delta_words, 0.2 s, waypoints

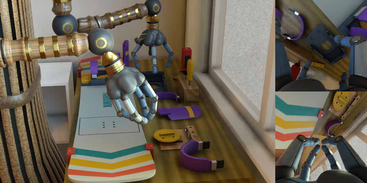R 20 553 1122, 48 88 -6, 86 -48 -19, 15, tips 0 -19 175, 15 0 173, 0 16 173, -15 0 173. L 69 602 1809, 0 100 0, -100 1 -3, 126, tips 0 73 179, 146 0 157, 0 -72 179, -143 0 160. Base. Camera 743, 0 38 92, 100 1 0

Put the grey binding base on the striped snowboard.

R right 0 tipaway 0 open 15t500493504i511500506m500510506r489500506 L right 1 down 7 away 15 open 12t500505500i500500500m500493500r497500497 B500500500
